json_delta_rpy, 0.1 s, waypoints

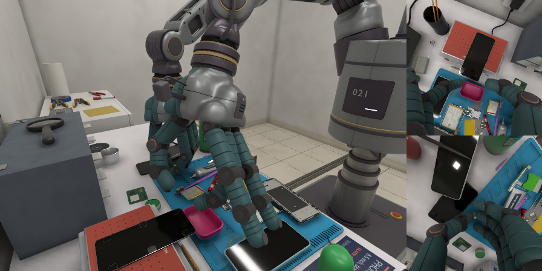R 898 -191 783, 1 0 -100, -64 77 0, 3, tips 0 -16 231, 37 8 232, 0 16 235, -37 8 232. L 987 65 873, 37 12 -92, 37 -93 2, 57, tips 0 43 216, 37 -160 211, 0 -42 221, -37 -161 210. Camera 1126 372 1135, -48 -79 -39, -85 52 -2

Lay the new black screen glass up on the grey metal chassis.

{"right": {"position": {"x": 0.1, "y": 0.0, "z": -0.4}, "rotation": {"roll": 0.3, "pitch": 0.1, "yaw": -0.8}, "grip": 0.00, "thumb": {"thumb_x": 0.0, "thumb_y": 6.9, "thumb_z": -3.0}, "index": {"index_x": 0.0, "index_y": -0.2, "index_z": 0.0}, "middle": {"middle_x": 0.0, "middle_y": -8.8, "middle_z": -3.0}, "ring": {"ring_x": 0.0, "ring_y": -0.2, "ring_z": 0.0}}, "left": {"position": {"x": 30.3, "y": 12.2, "z": -0.6}, "rotation": {"roll": -0.8, "pitch": 1.5, "yaw": -12.2}, "grip": 0.30, "thumb": {"thumb_x": 0.0, "thumb_y": 3.9, "thumb_z": 3.7}, "index": {"index_x": 0.0, "index_y": -6.0, "index_z": -5.0}, "middle": {"middle_x": 0.0, "middle_y": 0.1, "middle_z": 0.4}, "ring": {"ring_x": 0.0, "ring_y": -4.0, "ring_z": -3.0}}}
